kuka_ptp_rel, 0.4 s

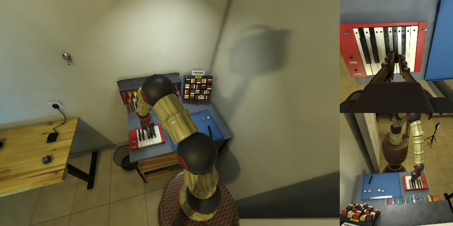R joints 0 23 36 91 -8 30 25, 569 -20 69, -2 -7 -100, -31 -95 7, 10. Torso joints 276. Base. Camera 43 149 963, 54 -36 -76, -55 -84 0

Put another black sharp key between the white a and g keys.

PTP_REL {A1 -0.01, A2 0.84, A3 0.34, A4 -0.50, A5 -0.17, A6 -0.68, A7 0.22}
GRIP(7.8)
